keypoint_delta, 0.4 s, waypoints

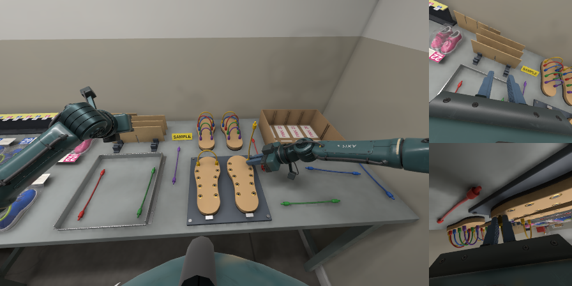R 144 490 453, -68 63 36, -46 1 -89, 10. L -306 326 448, -18 63 75, 97 -2 24, 30. Base. Camera 539, 0 66 75, 100 0 0

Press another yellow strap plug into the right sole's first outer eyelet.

R499499501506501507496501488 L499500500503500500502500501 B500500500
